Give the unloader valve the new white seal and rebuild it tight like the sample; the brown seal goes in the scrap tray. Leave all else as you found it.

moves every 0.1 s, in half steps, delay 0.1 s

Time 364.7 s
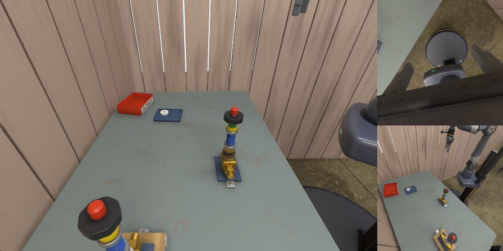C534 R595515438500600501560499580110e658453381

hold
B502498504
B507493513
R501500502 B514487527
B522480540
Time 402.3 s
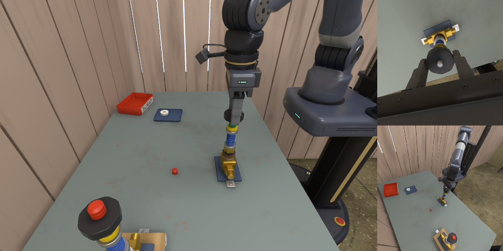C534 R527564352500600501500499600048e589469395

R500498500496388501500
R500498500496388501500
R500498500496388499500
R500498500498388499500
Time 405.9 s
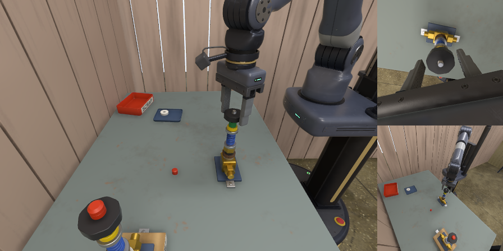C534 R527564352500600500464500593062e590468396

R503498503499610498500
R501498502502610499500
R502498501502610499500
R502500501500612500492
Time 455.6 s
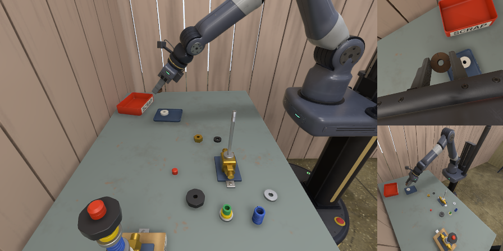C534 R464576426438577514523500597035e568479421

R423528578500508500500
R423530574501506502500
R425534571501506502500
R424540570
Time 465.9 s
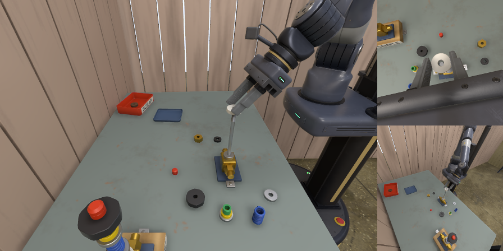C534 R525557352435576495492500600035e608459401

R501554504
R501576504499500498500
R501586502
R501588504
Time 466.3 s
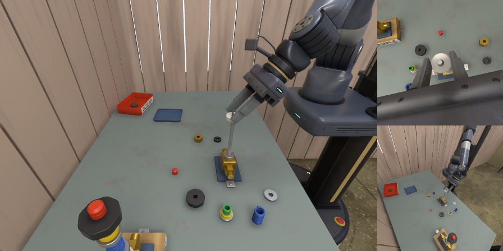C534 R525563352435576495492500600035e605461398

R501588504
R501588504
R501588504
R501582504
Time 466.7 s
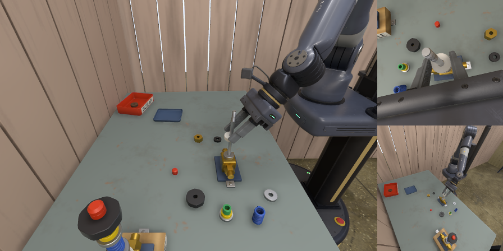C534 R525581352435576494492500600035e597467389

R501574504
R501556504
R501540502
R501526502
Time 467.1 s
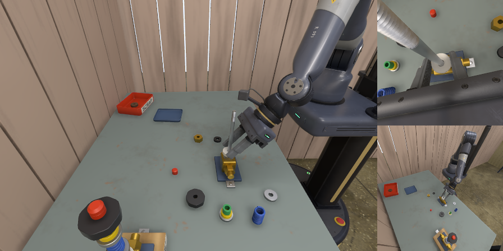C534 R525593351435576494492500600035e590474383

hold
hold
hold
R501510504
R501502504501498496513
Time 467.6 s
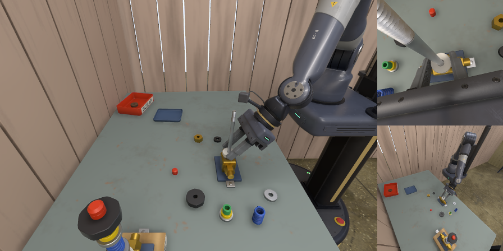C534 R525594351434575495492500600035e590475382

R501500504
hold
hold
R504496501
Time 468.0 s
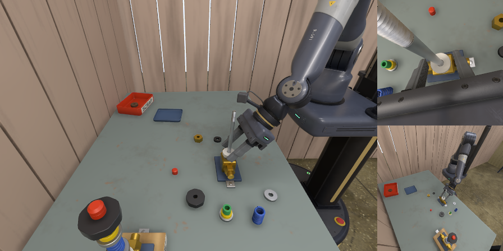C534 R525594352436576495491500600048e590474383

R521486502500498500500
R540476507500496500500
R548474524
R548480543500502500500
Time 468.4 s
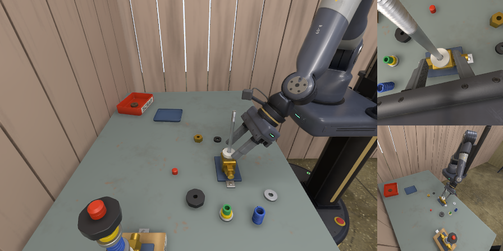C534 R529592352436577494490500599048e593472384

R533498565500508500500
R516514585500516500492
R499528592500520500500
R489536591500522500500
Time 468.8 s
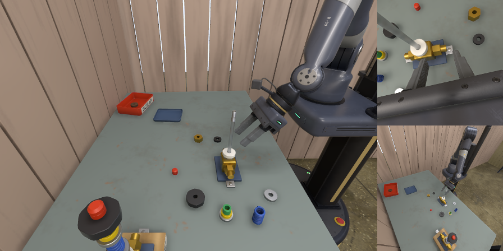C534 R536590363436577496494500600048e596468389

R479542585500522500500
R471544573500520500500
R469540551500516500500
R473530529500510500500
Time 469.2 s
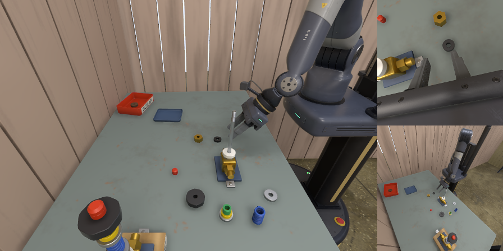C534 R532600383436577507511500599040e586473391

R485516513
hold
hold
hold
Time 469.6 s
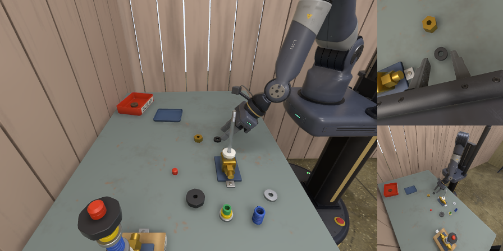C534 R528604386437577510515500599040e580476391

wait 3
R502500499
hold
hold
R501498502500502500500
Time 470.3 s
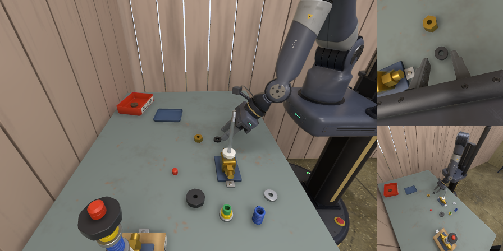C534 R528604386437577510515500599040e580477391

R499500502
R491510505
R479520508500502500500
R473522508500504500500
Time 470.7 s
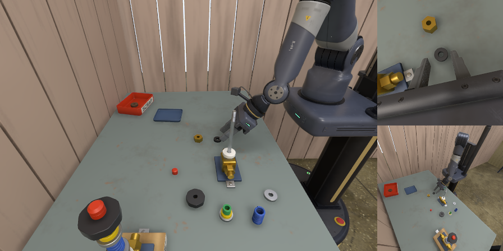C534 R527606387437577510516500599040e579477390

R475520507500504500500
R487512504
R497504503
hold
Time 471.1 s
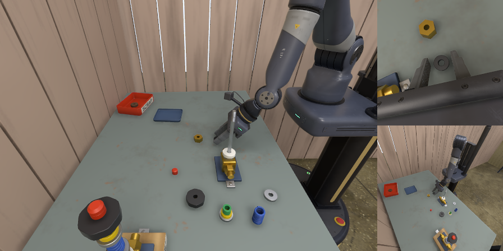C534 R522609387437577512518500598040e575482390

R501498502500500500460
hold
hold
hold
hold
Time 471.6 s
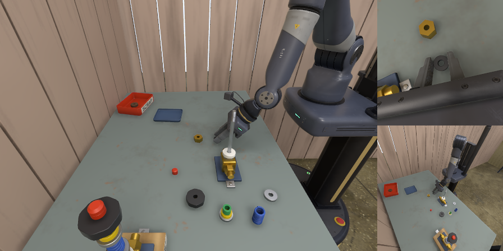C534 R522609387437577512518500598028e575482390

hold
R501496502
R501482502
R502462501
R503436497
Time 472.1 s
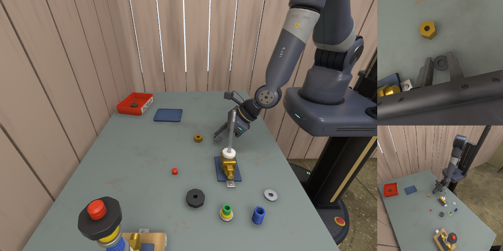C534 R522608387437577512518500598027e575480391

R502416491500498500500
R502406485500496500500
R502404479498494501500
R503408468498492501500
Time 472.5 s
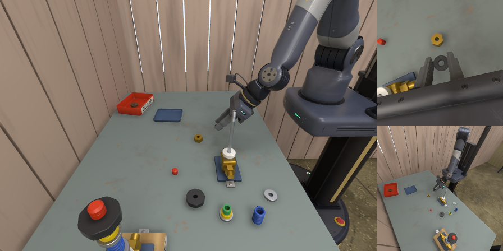C534 R522591385437577511517500599027e588469397

R504410462500490500500
R504414455500490500500
R504416449500488500500
R506424442500486500500
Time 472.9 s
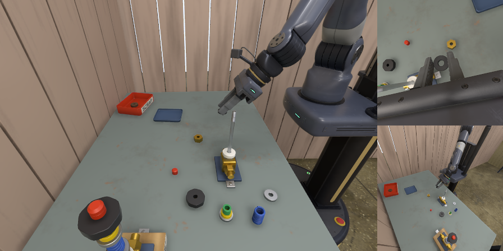C534 R523571377436577506511500599027e603460404

R506430434500484500500
R507442423500482500500
R508456419500482500500
R507484436500486500500
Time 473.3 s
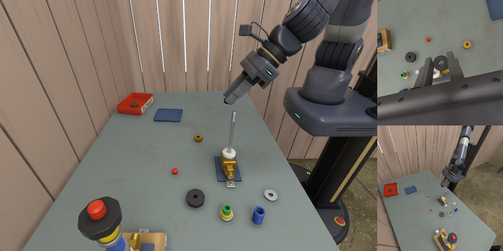C534 R524556362436577499499500600027e611457406

R504506457500490500500
R502510479
hold
hold
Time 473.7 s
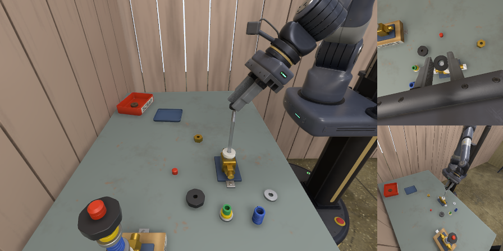C534 R526555352436577495492500600027e610458402

hold
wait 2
R499498504
hold
hold
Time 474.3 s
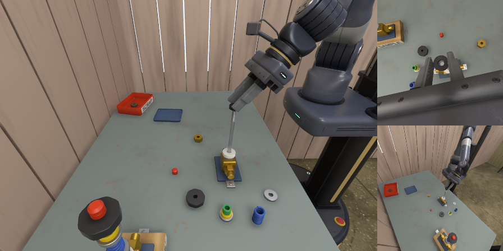C534 R525555352436577495492500600027e610458402

hold
R501504502
R501510502
R501512502
R501512502
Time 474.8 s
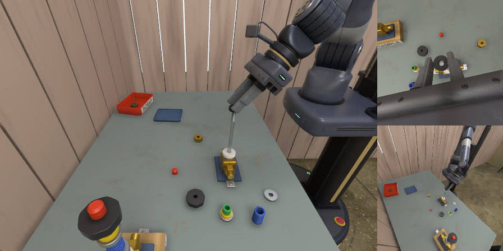C534 R525557352436577495492500600027e609458402

hold
hold
hold
R501526502
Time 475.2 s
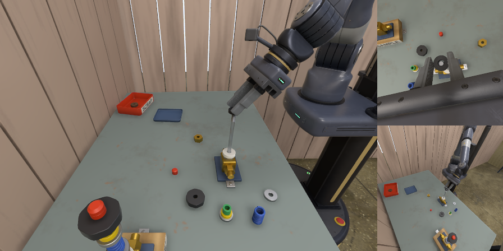C534 R525558352436577495492500600027e608459401

R501552502
R501572502
R502578501
R503584503
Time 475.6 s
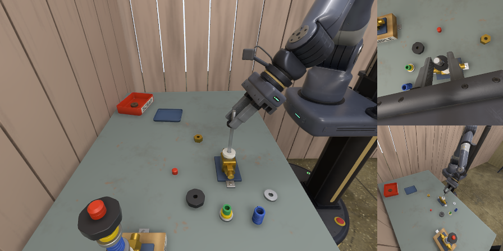C534 R525570352436577495492500600027e604462396

R501582504
R501572502
R501560502
R502540501
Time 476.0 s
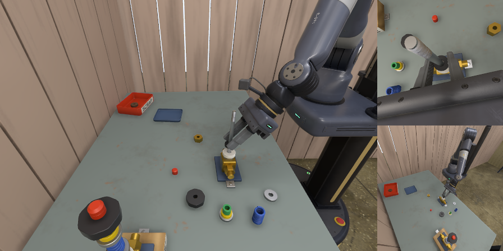C534 R525587352436577495491500600027e595469387

R501518502
hold
R501500504
hold
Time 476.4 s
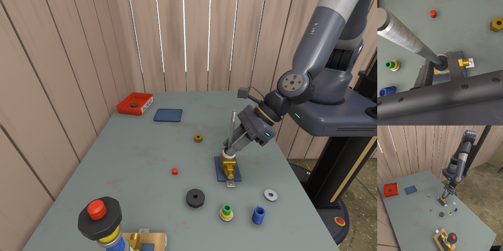C534 R525591352436577494491500600027e592472384

hold
R501500502500500500510
hold
R501498502
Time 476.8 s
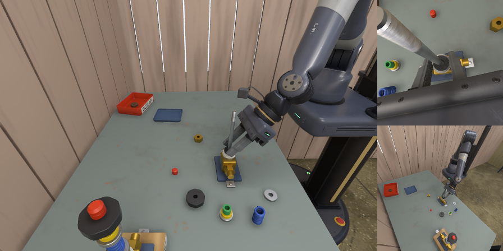C534 R525591352436577494491500600037e592472384

hold
R501498502500500500503
hold
R504496501
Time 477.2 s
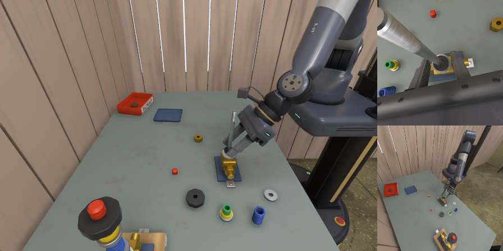C534 R525591352436577494491500600040e592472384

R521484502500498500500
R540474507500496500500
R548478528
R540490551500504500500
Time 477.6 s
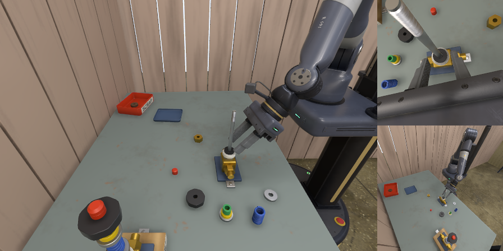C534 R531588353436577493489500599040e595470386

R511510576500514500500
R481528595500522500505
R455538598500526500500
R440538590500526500500
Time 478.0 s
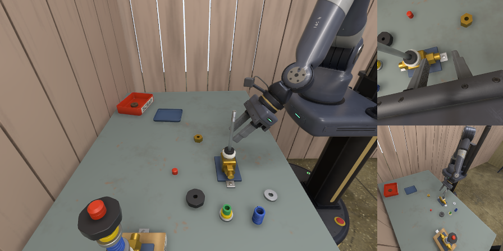C534 R531591370436577501501500600045e594468390

R428540577500526500500
R423542564500522500500
R434538544500516500500
R449532527500510500500
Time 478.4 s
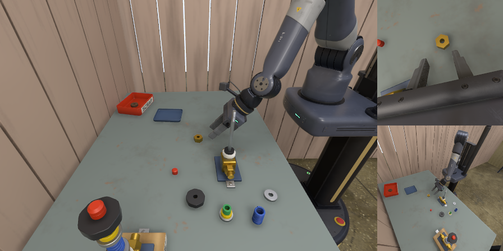C534 R515601385437577512518500598045e580475393

R474518512
R491506505
R501496502501500502500
hold
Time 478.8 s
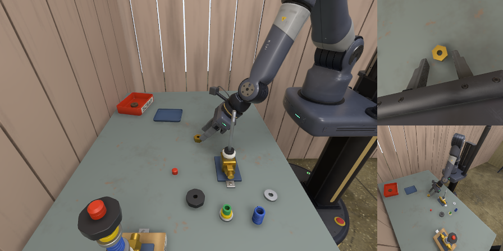C534 R510604387438577514521500598045e574480394

hold
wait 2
R502498499
hold
hold
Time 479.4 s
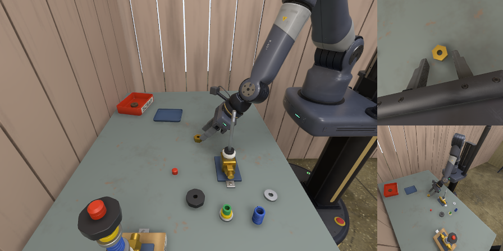C534 R510604387437577514521500598045e574480394

hold
R490510503500502500500
R479520506
R474524510500504500500
R476520509
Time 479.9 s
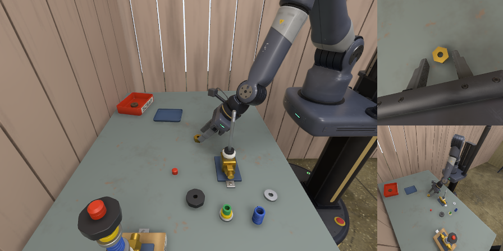C534 R508606387437577515522500598045e572482393

R487512506
hold
hold
R502498501500500500460
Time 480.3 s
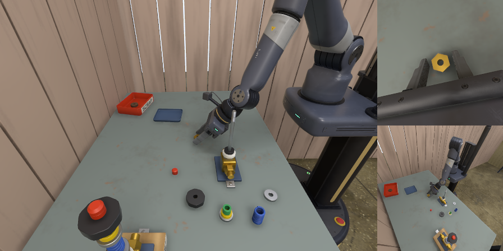C534 R504609388438577515523500597045e569486393

R502498499500500500460
R500498500498500501460
R501498502
hold
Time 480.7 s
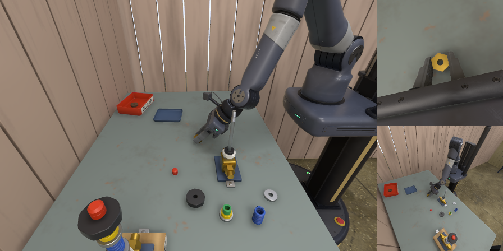C534 R504609388438577515523500597029e569485393

hold
R502496501
R502480501
R502460499
R507436494500498500500
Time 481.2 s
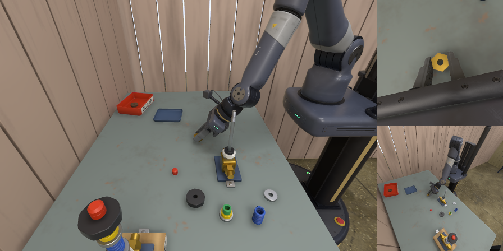C534 R504606388438577515524500597029e570484394

R510414485500496500500
R516406475500494500500
R520406467500492500500
R524408462500490500500
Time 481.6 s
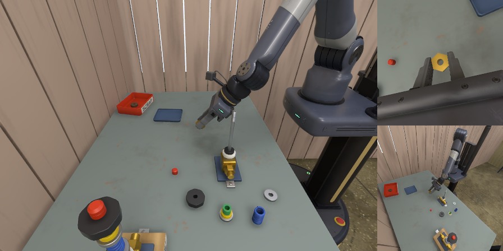C534 R507588384437577513520500598029e581473398

R527412457500488500500
R528416452500488500500
R529418448500486500500
R533424443500484500500
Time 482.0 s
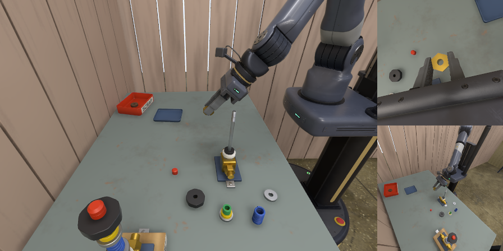C534 R513569374436577507512500599029e596463401

R536430438500484500500
R539440433500482500500
R542452428500480500500
R535480442500484500500
